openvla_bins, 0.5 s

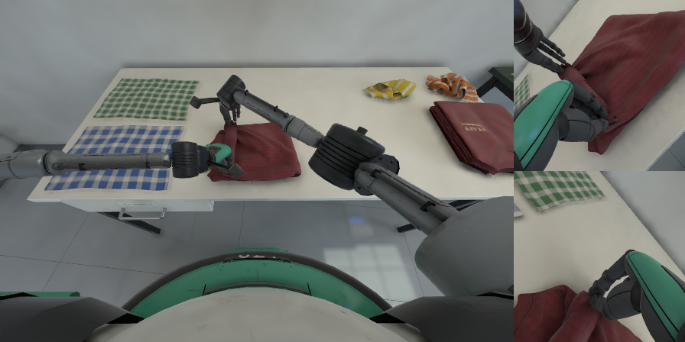R -113 -198 676, 0 50 86, -30 -82 48, 0, tips 14 36 124, 21 48 125, 8 49 126, -13 47 121, -28 49 109. L -101 -4 562, 0 51 86, -29 82 -49, 0, tips 16 -45 124, 22 -57 125, 4 -53 125, -13 -50 121, -28 -52 110. Base. Head 0 54. Camera 1323, 0 -51 -86

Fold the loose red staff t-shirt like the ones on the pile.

117 137 139 128 128 128 0 128 128 128 128 128 128 128 128 128 128 128 128 128 128 128 106 137 140 128 128 128 0 128 128 128 128 128 128 128 128 128 128 128 128 128 128 128 128 128 128 128 128
